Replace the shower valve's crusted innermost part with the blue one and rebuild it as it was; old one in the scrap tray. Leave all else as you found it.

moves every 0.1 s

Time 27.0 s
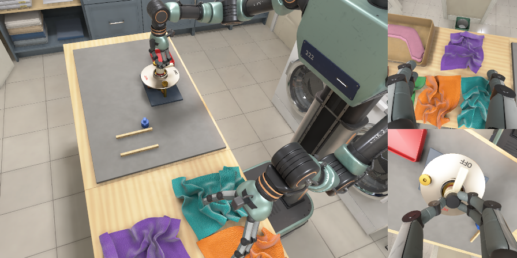C551 R473695498500600500582500442018t500481646i512517646m488516646e547646525 L525666310448582474455500589126t500575645i512426647m488426647e610670351

R503494500500443501500
R503494500500443500500
R503494500500447500500
R503494500500465500500
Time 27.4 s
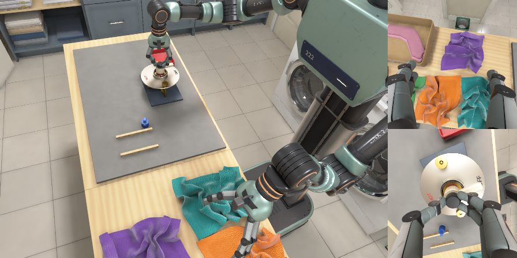C551 R473695498500600499599500514018t500481646i512517646m488516646e547646525 L525666310448582474455500589126t500575645i512426647m488426647e610670351

hold
hold
hold
R503496500t500508497i500494498m500495498
R503497500501504500500t500501500i500499500m500499500
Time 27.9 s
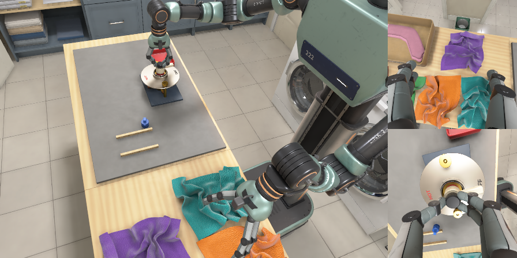C551 R473695498500600500598500519019t500481646i512517646m488516646e547646525 L525666310448582474455500589126t500575645i512426647m488426647e610670351

R503497500500514500500t500498500i500502500m500502500
R502497500500525500500t500498500i500503500m500503500
R502498501500538500500t500497500i500504500m500504500
R501499500500549500500t500495500i500506500m500507500
